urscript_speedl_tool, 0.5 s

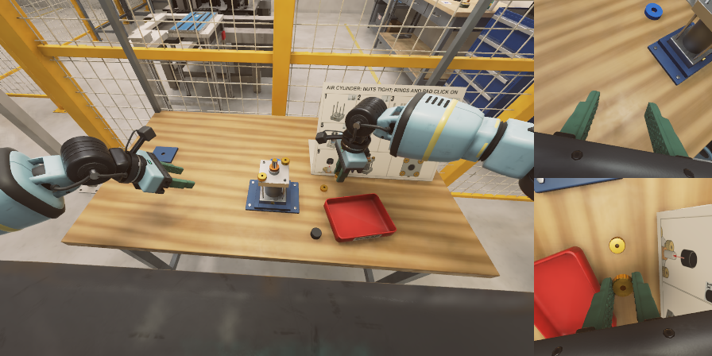R 225 477 391, 0 100 0, -1 0 100, 23. L -231 429 343, 48 77 42, 66 0 -75, 56. Base. Camera 558, 0 78 62, 100 0 0

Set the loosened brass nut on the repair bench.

speedl(in_tool([-0.044, 0.000, 0.126, -0.01, 0.01, 0.85]), a=5) # right
rq_move(225) # right
speedl(in_tool([0.000, 0.000, 0.000, 0.00, 0.00, 0.00]), a=5) # left
rq_move(125) # left
set_base([0.000, 0.000, 0.000])
